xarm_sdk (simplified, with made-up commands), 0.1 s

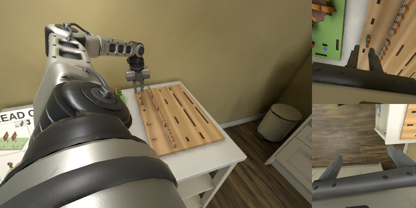R 401 46 347, 0 0 -100, 0 100 0, 110. L 265 668 117, -1 1 -100, 99 -14 -1, 23. Base. Head 64 39. Camera 78 77 519, 34 70 -63, 90 -44 0
right.set_servo_cartesian([401.4, 45.8, 347.2, 180.0, 0.0, 180.0])
right.set_gripper_position(850)
left.set_servo_cartesian([265.2, 667.5, 116.9, -179.7, -0.3, 82.1])
left.set_gripper_position(181)
base.move(0.0, 0.0, 0.0)
head.move(64.1, 38.9)

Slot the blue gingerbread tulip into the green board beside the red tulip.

right.set_servo_cartesian([401.2, 45.7, 347.5, 180.0, 0.0, 180.0])
left.set_servo_cartesian([276.3, 669.9, 100.4, -180.2, 0.2, 80.2])
base.move(-0.1, 0.0, 0.0)
